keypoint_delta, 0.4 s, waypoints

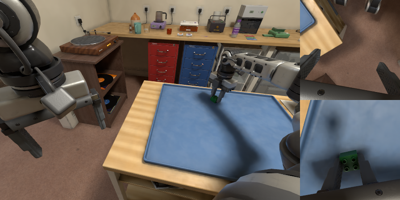R 330 419 543, 0 100 0, 46 0 -89, 30. L -158 228 171, 0 100 0, -84 0 -55, 110. Base. Camera 1225, 0 62 78, 100 0 0

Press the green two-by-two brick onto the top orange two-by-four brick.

R521465481516499474486499526 B500500500
